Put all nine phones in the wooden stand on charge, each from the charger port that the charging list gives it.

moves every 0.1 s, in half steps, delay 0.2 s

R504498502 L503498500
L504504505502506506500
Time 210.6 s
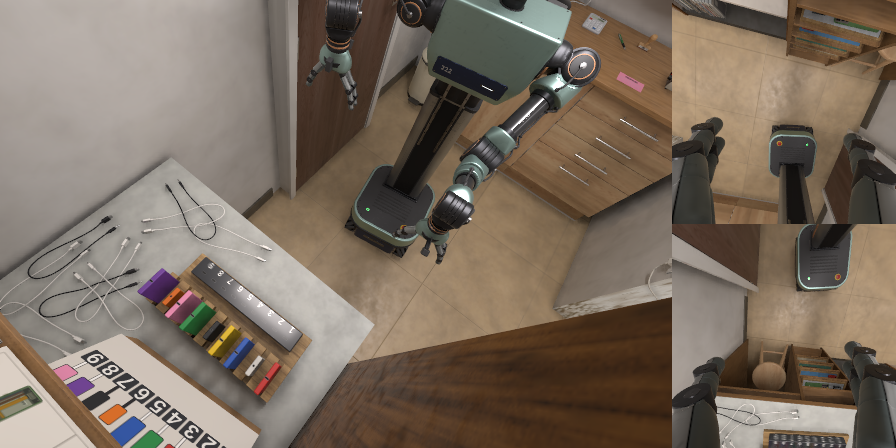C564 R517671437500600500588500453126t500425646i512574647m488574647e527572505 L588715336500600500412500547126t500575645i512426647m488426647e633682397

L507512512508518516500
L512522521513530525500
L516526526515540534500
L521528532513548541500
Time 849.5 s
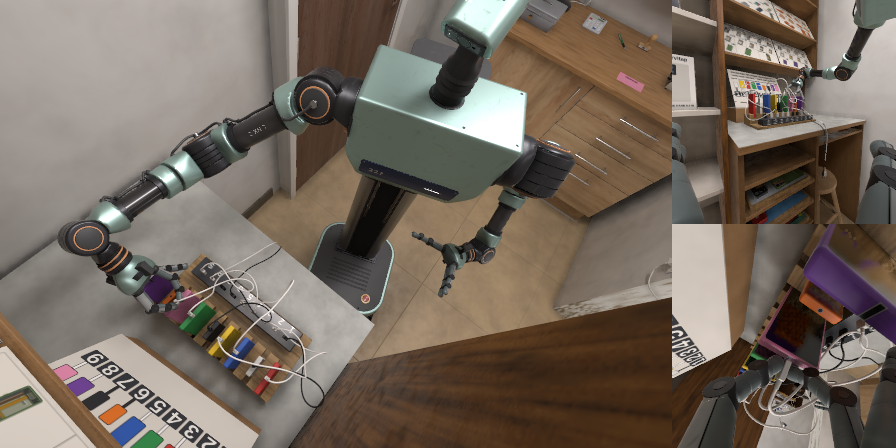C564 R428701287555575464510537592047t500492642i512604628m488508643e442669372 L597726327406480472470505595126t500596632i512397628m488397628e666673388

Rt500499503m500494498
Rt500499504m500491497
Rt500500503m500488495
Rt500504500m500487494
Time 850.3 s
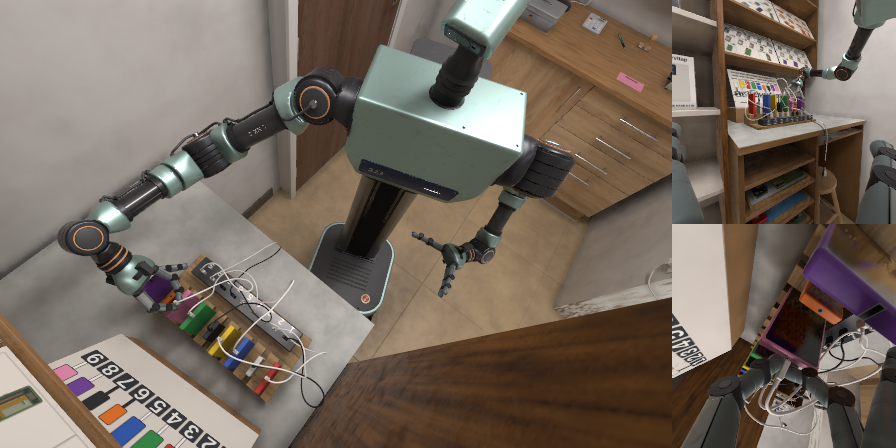C564 R428701287555575464511537592046t500491646i512604628m488506643e442669372 L597726327406480472470505595126t500596632i512397628m488397628e666673388

R500498503t500502499m500501500
R495496504t500505498m500502500
R495498504t500509495m500502500
R495498504t500512493
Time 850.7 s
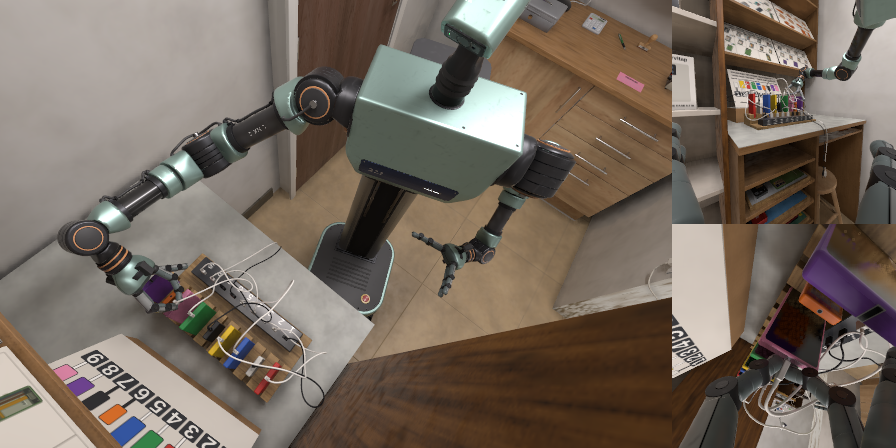C564 R428702287555575464510537592047t500490645i512604628m488506643e442669372 L597726327406480472470505595126t500596632i512397628m488397628e666673388

R497498505t500513493m500497499
Rt500514492m500494498
Rt500514492m500491498
Rm500488497
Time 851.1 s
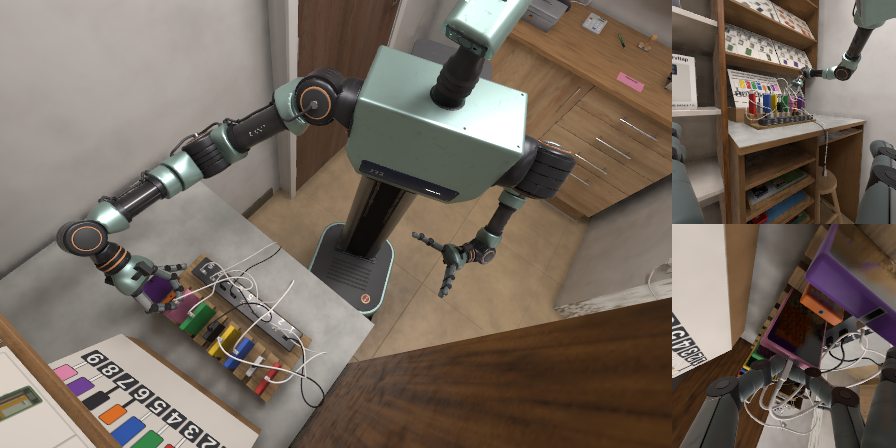C564 R427701287555575464510537592046t500493644i512604628m488510643e441668372 L597726326406480472470505595126t500596632i512397628m488397628e666673388

Rt500515491m500487496
Rm500485494
Rm500485493
Rt500516491m500485492
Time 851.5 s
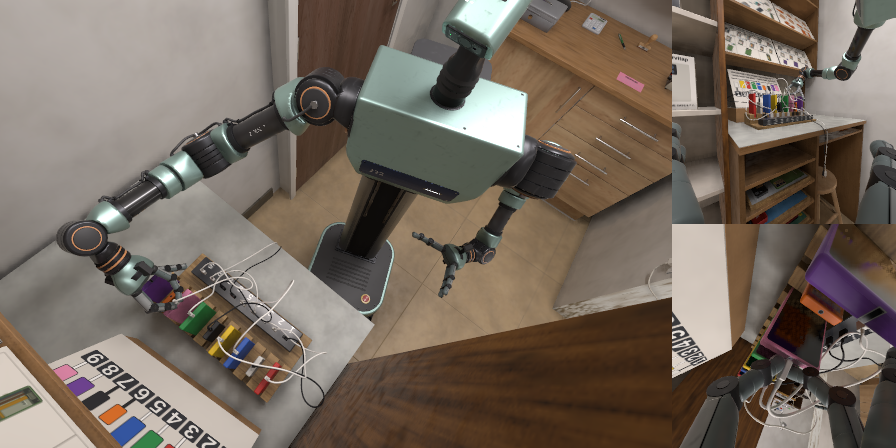C564 R427701287555575464510537592046t500493644i512604628m488508644e441668372 L597726327406480472470505595126t500596632i512397628m488397628e666673388

hold
hold
hold
hold
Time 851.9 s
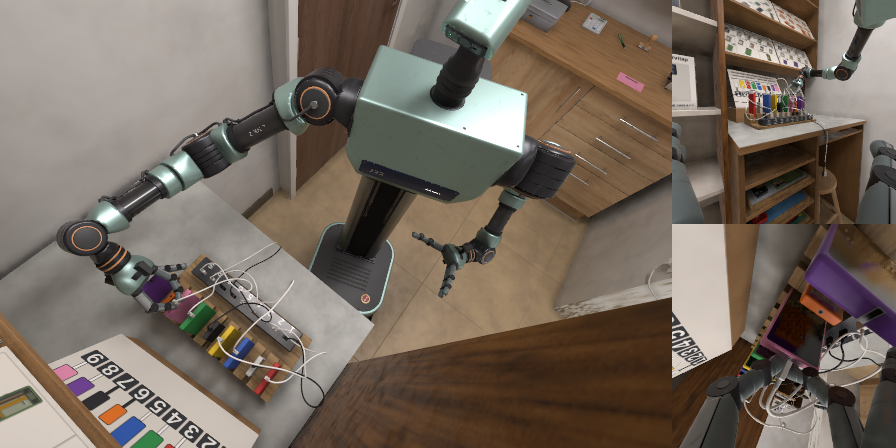C564 R427701287555575464510537592046t500493644i512604628m488507644e441668372 L597726327406480472470505595126t500596632i512397628m488397628e666673388

R495498507
R494498508
R492498509
R491498510
hold
